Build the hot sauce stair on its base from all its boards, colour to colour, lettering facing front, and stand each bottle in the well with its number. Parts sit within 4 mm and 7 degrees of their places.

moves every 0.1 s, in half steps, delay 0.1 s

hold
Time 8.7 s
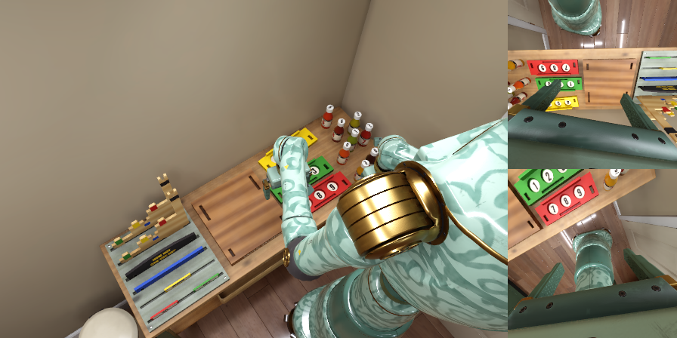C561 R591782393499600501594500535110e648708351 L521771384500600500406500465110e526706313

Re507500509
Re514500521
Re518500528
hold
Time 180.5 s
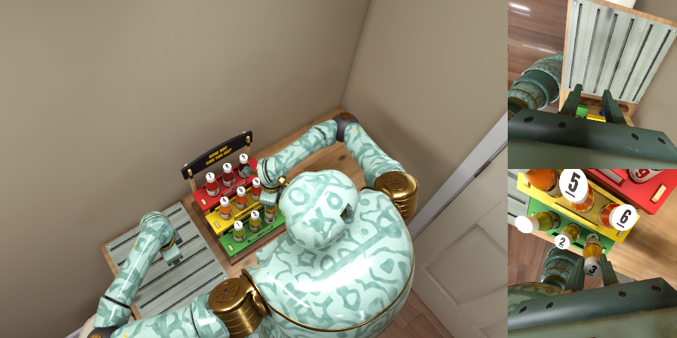C561 R511803390500600500525500597027e568757433 L435800344501600500443501582038e414748275

R502498499500502500500
hold
hold
hold
hold
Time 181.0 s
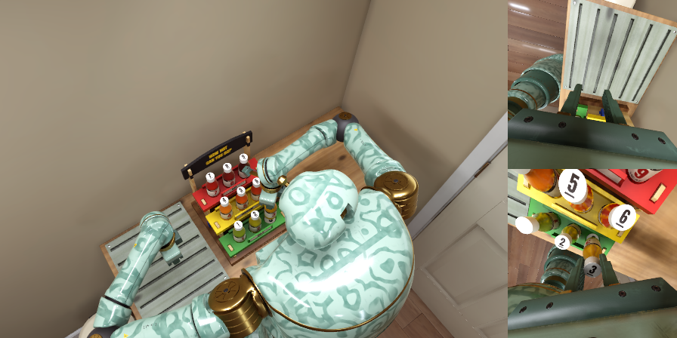C561 R511803390500600500526500596027e568757433 L435800344501600500443501582038e414748275

hold
R500522500498498501500
R501544502498496501500
R501540502
R500526500
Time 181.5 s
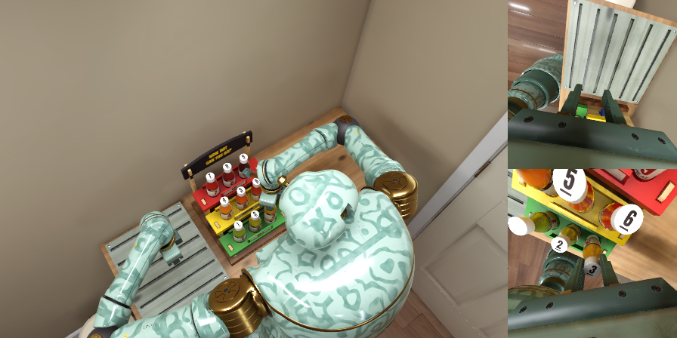C561 R511809390500600499525501597027e570763431 L435800344501600500443501582038e414748275

R501520498
R501518498
R502512499
hold
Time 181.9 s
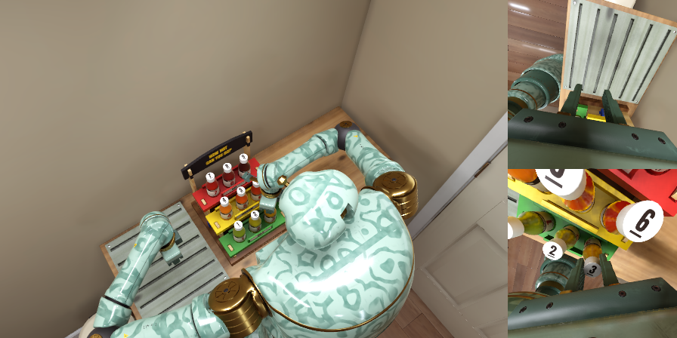C561 R511813390500600499525501597027e571765430 L435800344501600500443501582038e414748275

hold
R500504500500500500513
hold
hold
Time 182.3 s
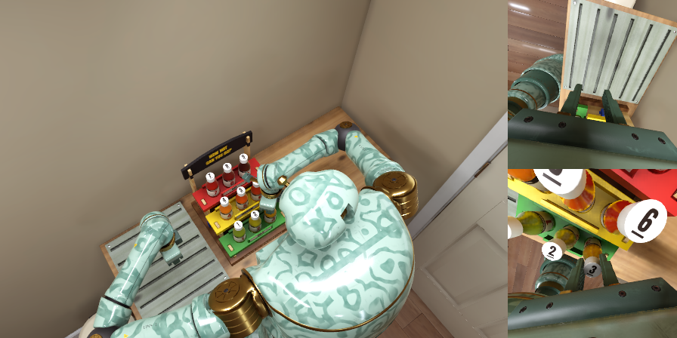C561 R511814390500600499525501597039e571766430 L435800344501600500443501582038e414748275

hold
R502492499e499502498
R500466500e493480506
R503440503500500500505e490454517
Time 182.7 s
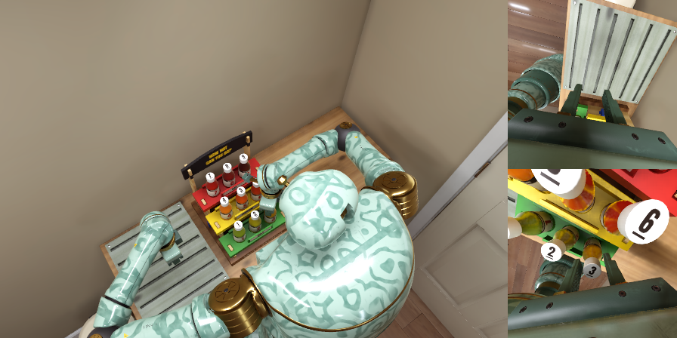C561 R511813390500600499525501597040e571764430 L435800344501600500443501582038e414748275

R518426513e508440527
R538428524500500500509e532440530
R557444540e564452527
R573462550499500498507e589468520
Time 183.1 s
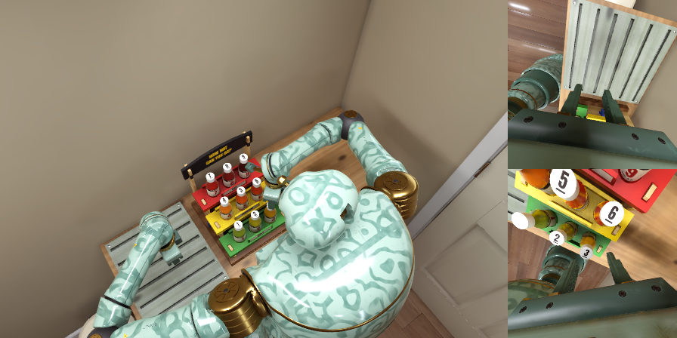C561 R516798394499600500524501597052e578752436 L435800344501600500443501582038e414748275

R578472555e599476511
R575478551
R565480544
R551484533
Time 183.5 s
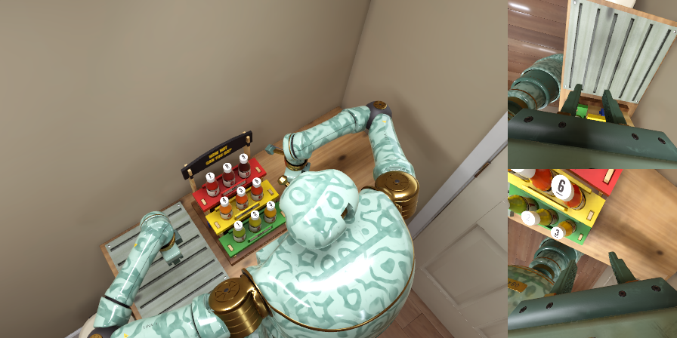C561 R532792405500600499524501597059e598747437 L435800344501600500443501582038e414748275

R530492518
hold
hold
R500500500500500500500
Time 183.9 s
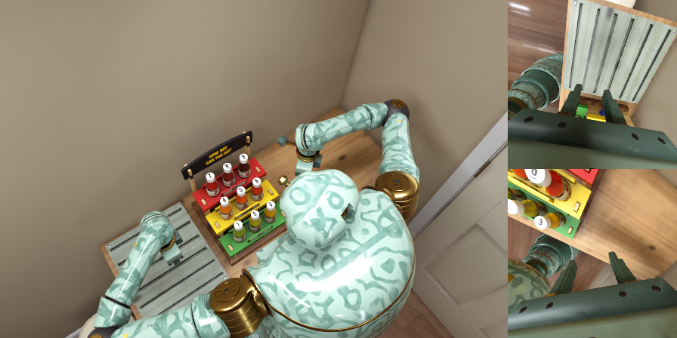C561 R538790408500600499524501597059e603746437 L435800344501600500443501582038e414748275

hold
hold
hold
hold
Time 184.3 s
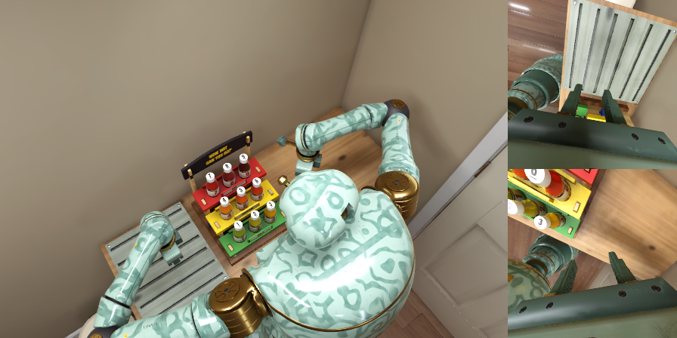C561 R538790408500600499524501597059e603746437 L435800344501600500443501582038e414748275

hold
hold
hold
hold
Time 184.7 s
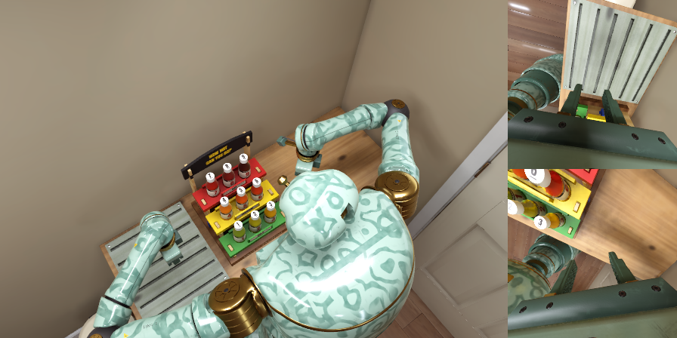C561 R538790408500600499524501597059e603746437 L435800344501600500443501582038e414748275

hold
hold
hold
hold
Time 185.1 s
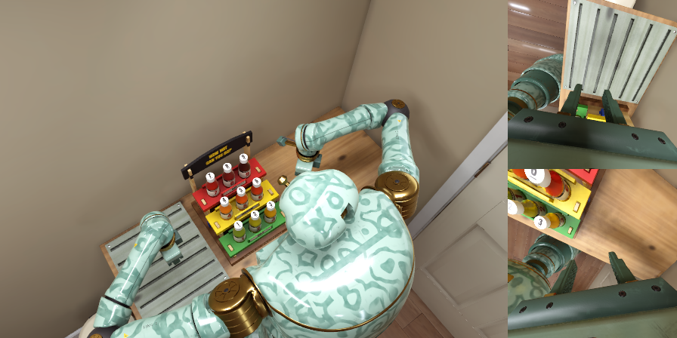C561 R538790408500600499524501597059e603746437 L435800344501600500443501582038e414748275

done
